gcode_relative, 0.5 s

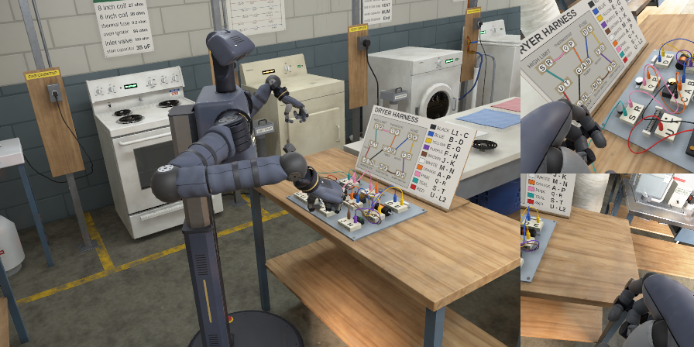R 320 -429 273, -6 34 -94, 98 17 0, 13, tips 17 27 107, 17 67 108, 7 43 74, -10 40 66, -21 40 59. L 319 433 274, -6 -34 -94, -99 17 0, 14, tips 17 -26 106, 17 -68 107, 6 -43 74, -10 -40 66, -21 -39 59. Base. Camera 168 -1563 865, -2 92 -38, 100 -2 -8

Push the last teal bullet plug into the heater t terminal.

T1 G91 G1 X0.3 Y-0.3 Z-0.2 A0.0 B0.0 C0.0 S13.2
T2 G91 G1 X0.0 Y-0.4 Z0.0 A0.0 B0.0 C0.0 S14.3
M100 (base) 0.0 0.0 17.8
